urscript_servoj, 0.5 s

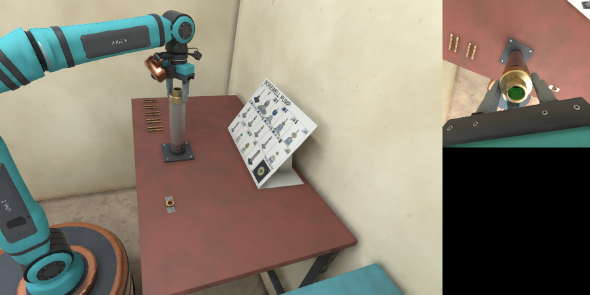R joints -39 -6 89 0 96 164, 472 333 254, 0 0 -100, 82 -57 0, 57. Camera 559 -475 624, 9 81 -58, 99 -4 11
servoj([-0.6824, -0.0981, 1.5615, -0.0031, 1.6758, 2.8637])
rq_move(122)

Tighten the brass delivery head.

servoj([-0.6841, -0.0976, 1.5614, -0.0035, 1.6768, 2.5695])
rq_move(87)
